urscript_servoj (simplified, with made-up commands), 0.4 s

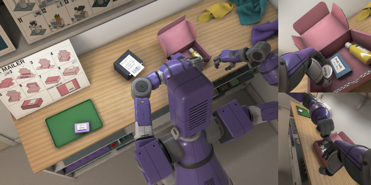R joints 126 112 -66 127 120 -77 -21, 320 -356 169, 0 0 -100, 76 65 0, 31, tips 15 24 124, 23 70 125, 6 70 125, -10 40 67. L joints 122 -17 -92 79 53 -96 102, 477 -217 32, 0 -1 -100, -99 -13 0, 54, tips 15 -12 125, 24 -80 125, 6 -81 126, -10 -43 56. Torso joints 330. Base. Camera -16 302 1367, 32 -18 -93, -46 -89 1
right: servoj([2.1978, 1.9518, -1.1551, 2.2200, 2.0907, -1.3460, -0.3744])
right: rq_move(173)
right: set_thumb([0.015, 0.024, 0.124])
right: set_index([0.023, 0.070, 0.125])
right: set_middle([0.006, 0.070, 0.125])
right: set_ring([-0.010, 0.040, 0.067])
left: servoj([2.1219, -0.2919, -1.6018, 1.3830, 0.9230, -1.6831, 1.7794])
left: rq_move(112)
left: set_thumb([0.015, -0.012, 0.125])
left: set_index([0.024, -0.080, 0.125])
left: set_middle([0.006, -0.081, 0.126])
left: set_ring([-0.010, -0.043, 0.056])
set_torso([0.330])
set_base([0.000, 0.000, 0.0000])

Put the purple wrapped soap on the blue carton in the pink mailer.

right: servoj([2.1959, 1.9530, -1.1599, 2.2223, 2.0882, -1.3416, -0.3755])
right: set_middle([0.006, 0.069, 0.125])
left: servoj([2.3269, -0.2804, -1.5430, 1.3792, 1.1136, -1.7078, 1.7456])
left: set_thumb([0.015, -0.013, 0.125])
left: set_middle([0.006, -0.082, 0.125])
left: set_ring([-0.010, -0.042, 0.061])
set_torso([0.331])
